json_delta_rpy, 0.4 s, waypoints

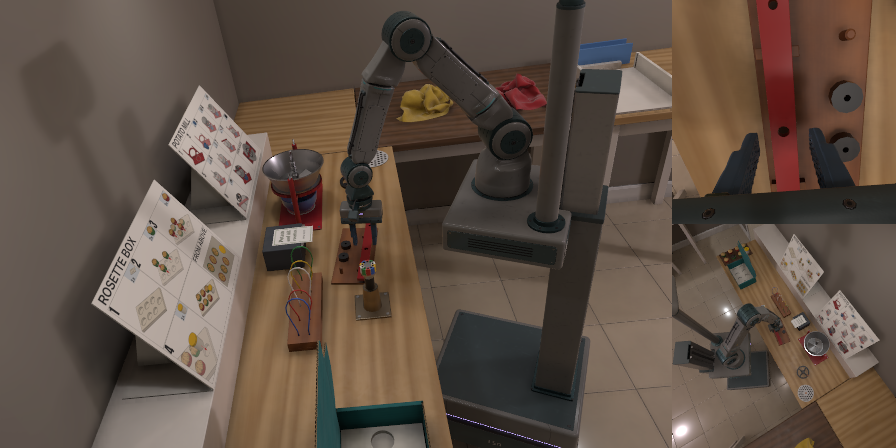R 387 233 58, 0 0 -100, 95 30 0, 43. Base. Camera -164 1330 995, 41 -71 -58, -90 -42 -13

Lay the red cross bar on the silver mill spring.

{"arm": {"position": {"x": -0.3, "y": -2.1, "z": -33.0}, "rotation": {"roll": 0.0, "pitch": 0.0, "yaw": -0.5}}, "base": {"forward": -0.1, "left": 0.0, "turn_left": 0.0}}
